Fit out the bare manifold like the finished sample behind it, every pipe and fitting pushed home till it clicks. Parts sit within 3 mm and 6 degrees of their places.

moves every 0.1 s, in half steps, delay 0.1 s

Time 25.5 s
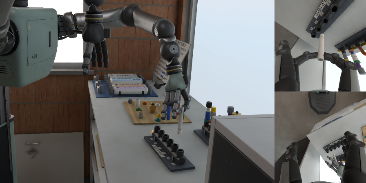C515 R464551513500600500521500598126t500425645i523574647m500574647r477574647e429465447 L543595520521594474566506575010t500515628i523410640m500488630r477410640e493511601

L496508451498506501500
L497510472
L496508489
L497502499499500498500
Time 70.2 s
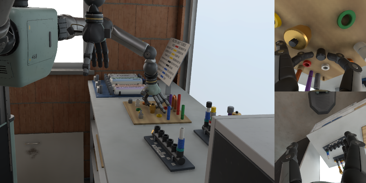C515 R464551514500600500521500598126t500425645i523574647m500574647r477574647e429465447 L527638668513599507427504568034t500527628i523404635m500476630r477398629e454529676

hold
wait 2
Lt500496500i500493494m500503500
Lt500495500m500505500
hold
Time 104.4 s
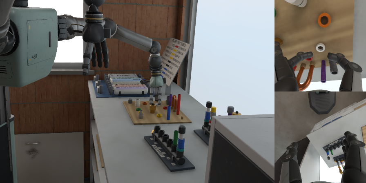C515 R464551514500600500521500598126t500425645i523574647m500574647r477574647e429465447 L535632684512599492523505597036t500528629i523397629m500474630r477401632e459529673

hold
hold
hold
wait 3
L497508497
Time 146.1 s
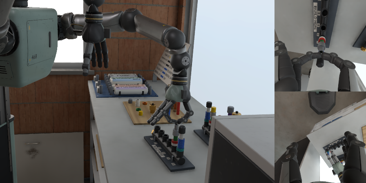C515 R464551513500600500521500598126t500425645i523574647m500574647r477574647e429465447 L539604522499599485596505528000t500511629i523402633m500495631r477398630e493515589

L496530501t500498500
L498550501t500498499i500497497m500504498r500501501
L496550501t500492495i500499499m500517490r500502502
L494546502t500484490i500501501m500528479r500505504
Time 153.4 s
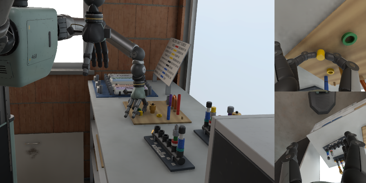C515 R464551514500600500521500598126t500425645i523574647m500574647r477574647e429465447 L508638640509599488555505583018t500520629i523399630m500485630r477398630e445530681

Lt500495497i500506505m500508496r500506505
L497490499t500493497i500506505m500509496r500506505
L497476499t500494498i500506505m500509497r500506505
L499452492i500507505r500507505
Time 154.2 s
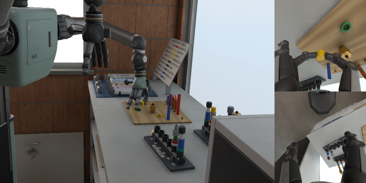C515 R464551514500600500521500598126t500425645i523574647m500574647r477574647e429465447 L510620633509599487558505582016t500519628i523412640m500485630r477412640e445527681

L522446408501514502500
L522462402500516500500r500503502
L523470398500518500500i500503502e575474446
L523476398500518500500i500504502e576472437
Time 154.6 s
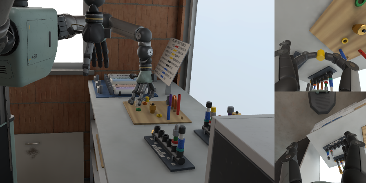C515 R464551514500600500521500598126t500425645i523574647m500574647r477574647e429465447 L516611613506599487567505574016t500519628i523416642m500485630r477415643e460521672

L526478394500520500500r500500499e573472434
L523480398498520501500
L524478395497520499500i500502500r500500499
L524478395499522498500i500502501r500504502
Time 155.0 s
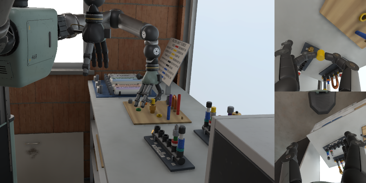C515 R464551514500600500521500598126t500425645i523574647m500574647r477574647e429465447 L522606590504599486577506563016t500519628i523420644m500485630r477416642e475517657

L522480396500522500500i500503501r500506503
L523480398500522500500
L522478396499522498500e545482407
L522478396499520498500e539480403
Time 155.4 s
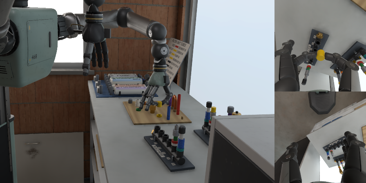C515 R464551514500600500521500598126t500425645i523574647m500574647r477574647e429465447 L527602567502599485587506549016t500519628i523423645m500485630r477422645e486513637

L523478398500518500500
L524478395500518500500
L524480399499518498500
L522482400497516499500
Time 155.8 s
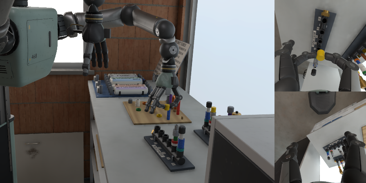C515 R464551514500600500521500598126t500425645i523574647m500574647r477574647e429465447 L533598545500599485593506537016t500519628i523423645m500485630r477422645e492510615

L521484405498512501500
L517488417500510500500
L513494432499508498500
L510502453499504498500
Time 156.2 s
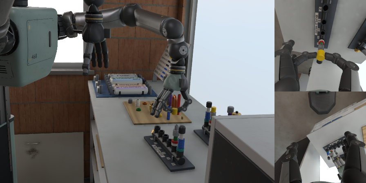C515 R464551513500600500521500598126t500425645i523574647m500574647r477574647e429465447 L538596526498599485596506529016t500519628i523423645m500485630r477422645e493510594

L506506473499502498500
L501506489
hold
hold
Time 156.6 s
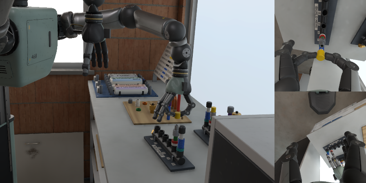C515 R464551513500600500521500598126t500425645i523574647m500574647r477574647e429465447 L539597522499599485596506528016t500519628i523423645m500485630r477422645e492511590

L498498501
L498498501
hold
hold
hold
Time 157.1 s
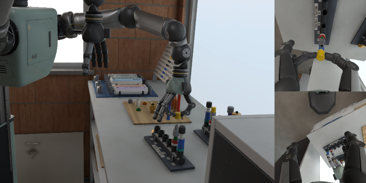C515 R464551513500600500521500598126t500425645i523574647m500574647r477574647e429465447 L539597522499599485596505528016t500519628i523423645m500485630r477422645e492511590

L497498505
hold
L497498503
hold
hold
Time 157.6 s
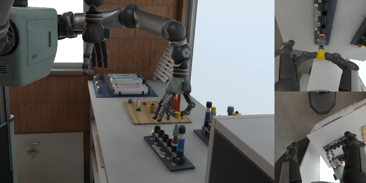C515 R464551513500600500521500598126t500425645i523574647m500574647r477574647e429465447 L539597523499599485596505528016t500519628i523423645m500485630r477422645e492511590

hold
Lt500489495i500496498m500517490r500497498
L497500503t500483490i500495498m500526481r500496498
Lt500480487i500497499m500529477r500498499
Lt500479487i500501500m500531476r500501500
Li500503501r500502501
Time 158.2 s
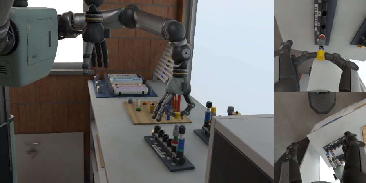C515 R464551513500600500521500598126t500425645i523574647m500574647r477574647e429465447 L539597523499599485596505528015t500518628i523419644m500485630r477419644e492511590

Lr500502501
hold
hold
hold
L498508501
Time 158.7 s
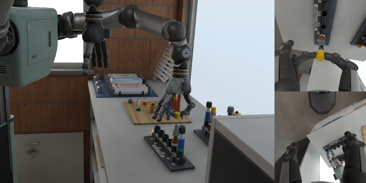C515 R464551513500600500521500598126t500425645i523574647m500574647r477574647e429465447 L539597523499599485596505528015t500517629i523421644m500485631r477422645e492511590

L498516501
L498522501
L499522503502498499500
L499520503
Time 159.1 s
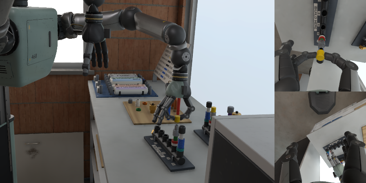C515 R464551513500600500521500598126t500425645i523574647m500574647r477574647e429465447 L539602523499599485596505528015t500517629i523421644m500485631r477422645e493514590

L498516501500500500500
L496512501
L496510501
hold
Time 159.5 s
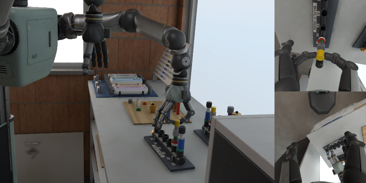C515 R464551513500600500521500598126t500425645i523574647m500574647r477574647e429465447 L539605523499599485596505528015t500517629i523421644m500485631r477422645e493516589

hold
hold
L496510501t500489494m500519489
L496520501t500501500m500501500
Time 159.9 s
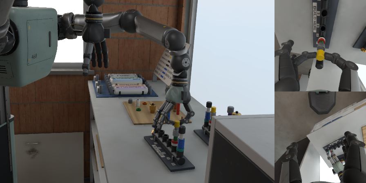C515 R464551513500600500521500598126t500425645i523574647m500574647r477574647e429465447 L539606523499599485596505528015t500517629i523421644m500485631r477422645e493517589

L498516501m500500501
Lt500501500m500499500
Lt500501500
Lt500501500m500499500
Lt500505500i500498499m500495500r500498499
L497496503t500506500i500488494m500493499r500488494
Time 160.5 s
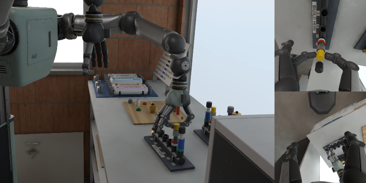C515 R464551513500600500521500598126t500425645i523574647m500574647r477574647e429465447 L539609523499599485596505528020t500520629i523421644m500483631r477422645e493518589

L496486501i500483490m500495499r500486492
L498474501t500501500i500484490m500498499r500486492
L496472499i500488491r500487491
L494478500i500492494m500501500r500490492
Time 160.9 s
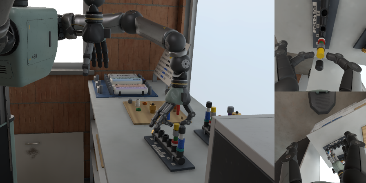C515 R464551513500600500521500598126t500425645i523574647m500574647r477574647e429465447 L539605523499599485596505528029t500524629i523405635m500478630r477406636e493516589

L496488499i500495496
Li500497497r500496497
hold
hold
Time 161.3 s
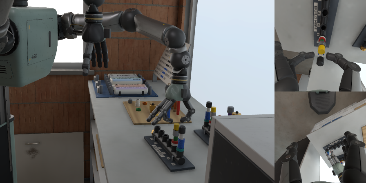C515 R464551513500600500521500598126t500425645i523574647m500574647r477574647e429465447 L539603522499599485596505529028t500524629i523399630m500478630r477400632e493515589

hold
Lt500497500i500499500m500503500
Lt500495500m500505500
hold
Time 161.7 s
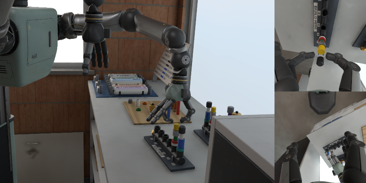C515 R464551513500600500521500598126t500425645i523574647m500574647r477574647e429465447 L539603522499599485596505528024t500522629i523397628m500481630r477397629e493515589

Lt500496500m500505500
Lt500497500m500505500
Lt500497500m500505500
Lt500497500m500505500
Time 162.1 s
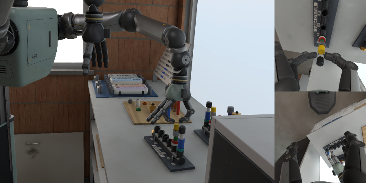C515 R464551513500600500521500598126t500425645i523574647m500574647r477574647e429465447 L539603522499599485596505528014t500518629i523397629m500486630r477397629e493515589

Lt500496500m500505500
Lt500496500m500505500
Lt500496500m500505500
Lt500496500m500505500
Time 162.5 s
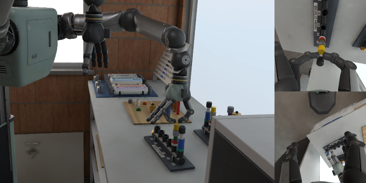C515 R464551513500600500521500598126t500425645i523574647m500574647r477574647e429465447 L539603522499599485596505528005t500514629i523397629m500492631r477397629e493515589

Lt500495499m500504500
Lt500495499
Lt500495499
L496500501t500495500
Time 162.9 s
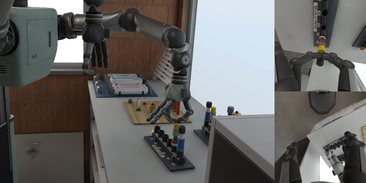C515 R464551513500600500521500598126t500425645i523574647m500574647r477574647e429465447 L539603522499599485596505528000t500510629i523397629m500495631r477397629e493515589

L496504501t500499499i500501501m500503498r500501501
L498520501t500499498i500503503m500505497r500505504
L498544501t500499498i500504504r500506505e501522491
L496552501t500495498m500510495r500506505
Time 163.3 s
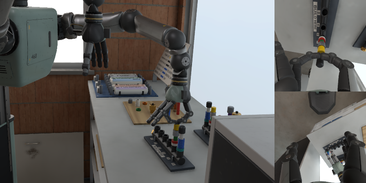C515 R463551514500600500521500598126t500425645i523574647m500574647r477574647e429465447 L539605522500599485596505529000t500508626i523400631m500495628r477401632e493516589

L494548502t500487494i500504503m500522486r500506505
L496546501t500481488i500504503m500531475r500506505
Lt500480487i500505503m500532473r500507505
Lt500480488i500503502m500533474
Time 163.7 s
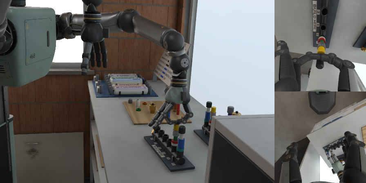C515 R463551514500600500521500598126t500425645i523574647m500574647r477574647e429465447 L539606522500599485596505529000t500507624i523408638m500495626r477408638e493516588

L494530502t500483491i500499500m500530479r500502501
L494506502t500495498i500493495m500514492r500494496
L496486501t500509504m500493502r500490492
L497472503t500514505i500490492m500484503r500488490
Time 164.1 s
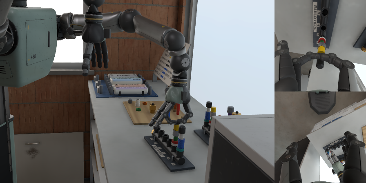C515 R464551513500600500521500598126t500425645i523574647m500574647r477574647e429465447 L539606522499599486596505528000t500508625i523407637m500496627r477407637e493516588

L496456520497496499500i500492493
L497448549499486498500t500509502i500495496r500492493
L504458575499476498500i500496496
L507476586500468500500r500496496
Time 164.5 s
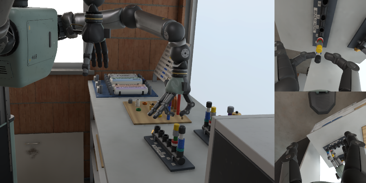C515 R463551513500600500521500598126t500425645i523574647m500574647r477574647e428465447 L539597529501599485593505535022t500520629i523400632m500481630r477400631e493511594

L509494584500464500500i500498498r500499499
L511500577500464500500e495490561
L506502570500464500500r500497498e492484551
L504502564502462499500
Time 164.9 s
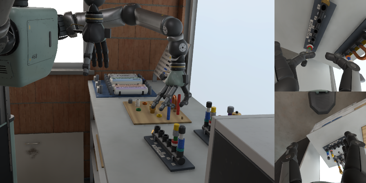C515 R464551514500600500521500598126t500425645i523574647m500574647r477574647e429465447 L542596548505599486579505562024t500522629i523397629m500480630r477399630e492508615

L502504565502462499500r500499499
L504504562499462498500
L505506559499462498500
L504506558500464500500
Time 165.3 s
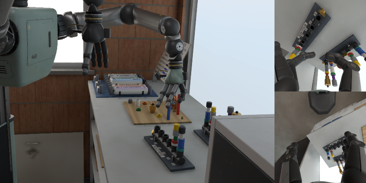C515 R464551514500600500521500598126t500425645i523574647m500574647r477574647e429465447 L543597562510599488557504582025t500522629i523397629m500480630r477397629e490510626

L504504556500462500500e490496528
L502504552502462499500e489484523
L504502551501462497500
L504502551499462498500
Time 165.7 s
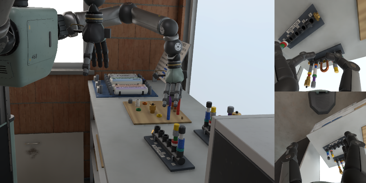C515 R464551514500600500521500598126t500425645i523574647m500574647r477574647e429465447 L545598574514599492531503595025t500522629i523397629m500480630r477397629e487509633

L504504549500464500500
L502504550502464499500
L504504549502462499500
L503504547500462500500
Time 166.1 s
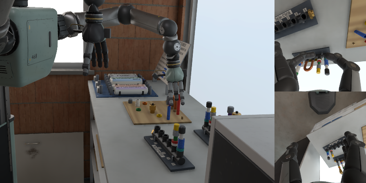C515 R464551514500600500521500598126t500425645i523574647m500574647r477574647e429465447 L546599585516599497503503600025t500522629i523397629m500480630r477397629e485511639

L504504549499462498500e492498515
L503502547501464497500e492486509
L501500548502464499500e492488509
L503502547500462500500
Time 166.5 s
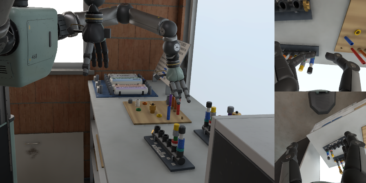C515 R464551514500600500521500598126t500425645i523574647m500574647r477574647e429465447 L548600596517599502475502597025t500522629i523397629m500480630r477397629e483509643

L503504547499462498500
L504504549501462497500
L504504551502462499500
L504502549500462500500
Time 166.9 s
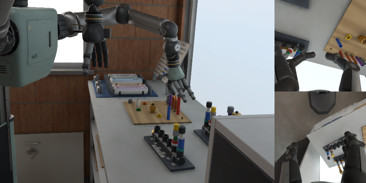C515 R464551514500600500521500598126t500425645i523574647m500574647r477574647e429465447 L549602607516598507448503586025t500522629i523397629m500480630r477397629e481511646

L504502549500462500500
L503502547501464497500e498494501
L504504549501464497500e497486499
L504502549499462498500
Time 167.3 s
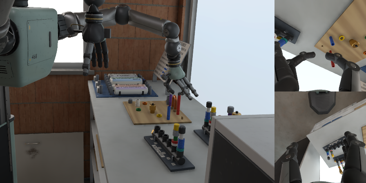C515 R464551514500600500521500598126t500425645i523574647m500574647r477574647e429465447 L550603619514598511426503568025t500522629i523397629m500480630r477397629e480511648

L503502554500462500500
L504504556502462499500
L504504556502462499500
L504504558501462497500
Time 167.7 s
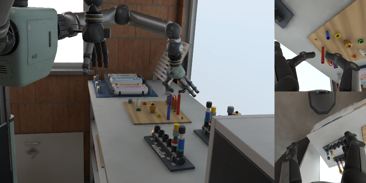C515 R464551514500600500521500598126t500425645i523574647m500574647r477574647e429465447 L552604631511598515410503543025t500522629i523397629m500480630r477397629e480513649

L504502558501462497500
L506504561500462500500
L506506563500464500500
L506506570501462497500
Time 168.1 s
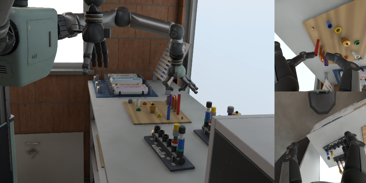C515 R464551514500600500521500598126t500425645i523574647m500574647r477574647e429465447 L554605645506598517401504516025t500522629i523397629m500480630r477397629e480516649

L504508570501464497500
L505512572502466499500
L504516570502470499500
L505518559502476499500
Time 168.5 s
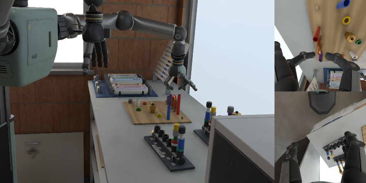C515 R464551514500600500521500598126t500425645i523574647m500574647r477574647e429465447 L555608661502598519401504490025t500522629i523397629m500480630r477397629e482520646

L501518542502484499500
L500516519499494498500
L498510507499498498500
hold
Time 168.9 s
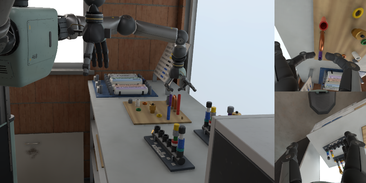C515 R464551514500600500521500598126t500425645i523574647m500574647r477574647e429465447 L556613667501598519402505482025t500522629i523397629m500480630r477397629e484524643

L495498497
L495498497
hold
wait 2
L494496496
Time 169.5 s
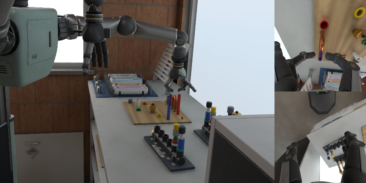C515 R464551514500600500521500598126t500425645i523574647m500574647r477574647e429465447 L556613668501598519402505482025t500522629i523397629m500480630r477397629e484524643

L494496494e502494493
hold
L495496497
hold
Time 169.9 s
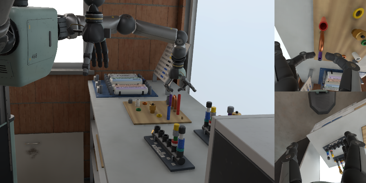C515 R464551514500600500521500598126t500425645i523574647m500574647r477574647e429465447 L556613667501598519402505482025t500522629i523397629m500480630r477397629e484523644

hold
hold
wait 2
L497506499
L497518499
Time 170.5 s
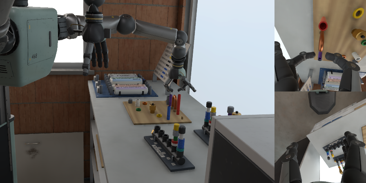C515 R464551514500600500521500598126t500425645i523574647m500574647r477574647e429465447 L556613667501598519402505482025t500522629i523397629m500480630r477397629e484524644

L497526499503502501500
L498528501
L496524499
L496514499
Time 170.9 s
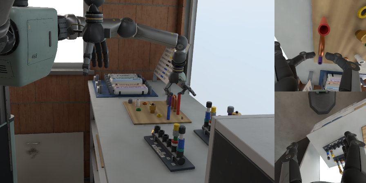C515 R464551514500600500521500598126t500425645i523574647m500574647r477574647e429465447 L557620667501598520402504483025t500522629i523397629m500480630r477397629e485528641

hold
hold
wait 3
Lt500496500m500503500
Lt500495500m500505500
